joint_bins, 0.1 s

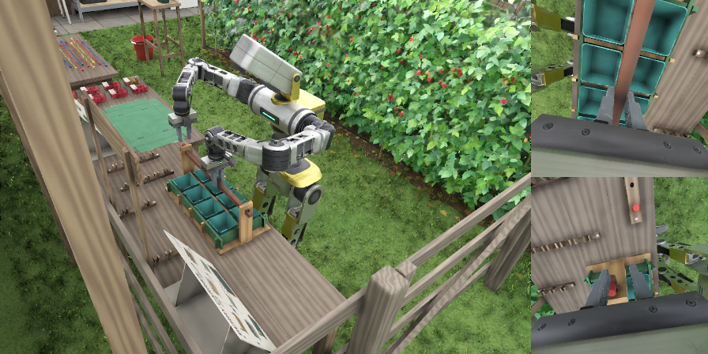R joints 110 77 -104 127 -83 91 -38, 336 -298 199, 1 0 -100, -100 4 -1, 32. L joints 103 18 -102 106 100 -79 -6, 371 15 170, 0 0 -100, 100 -4 0, 17. Torso joints 466. Base. Camera 993 1016 1105, -52 -60 -61, -78 63 4

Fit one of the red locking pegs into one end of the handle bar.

122 143 124 133 118 124 119 75 128 128 128 128 128 128 128 1 128 128 128 128
